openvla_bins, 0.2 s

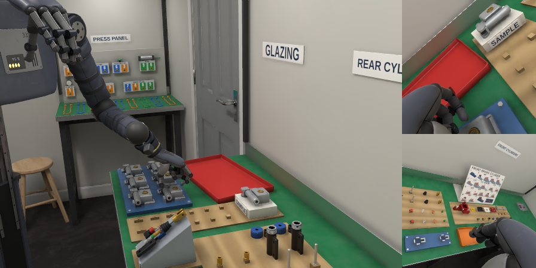R -278 -145 747, 3 96 27, 90 9 -43, 96, tips 15 -12 123, 21 106 124, 4 106 125, -13 107 122, -28 104 102. L -83 174 1313, 6 96 28, -96 13 -24, 18, tips 17 -23 107, 18 -69 108, 7 -44 70, -10 -41 61, -22 -40 56. Base. Camera 566, -3 -96 -27

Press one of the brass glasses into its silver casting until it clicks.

128 128 128 128 128 128 255 128 128 128 128 128 128 128 128 128 128 128 128 128 128 128 127 119 125 128 128 128 45 129 127 128 128 129 128 127 128 129 128 128 129 128 128 128 128 128 128
